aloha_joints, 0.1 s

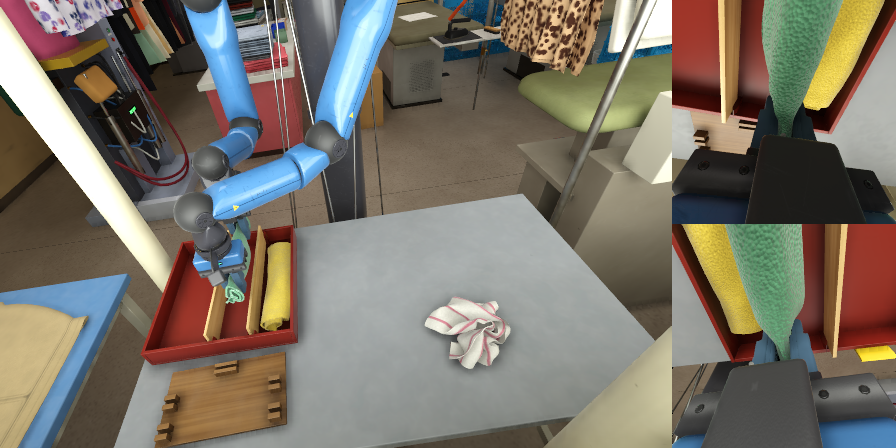R joints -18 -7 116 0 -109 -7, 374 -125 137, -1 1 -100, 42 -91 -1, 17. L joints -30 28 70 0 -98 -125, 535 -49 136, -1 1 -100, -42 91 1, 16. Torso joints 797. Base. Camera 888 369 708, -69 -29 -66, -29 95 -12
[-0.525, 0.488, 1.213, -0.002, -1.707, -2.182, 0.17, -0.312, -0.121, 2.019, 0.003, -1.900, -0.123, 0.18, 0.797, 0.000, 0.000, 0.000]

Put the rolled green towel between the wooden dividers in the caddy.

[-0.517, 0.473, 1.241, 0.002, -1.715, -2.193, 0.13, -0.332, -0.121, 2.023, -0.004, -1.903, -0.101, 0.13, 0.797, 0.009, -0.014, -0.032]
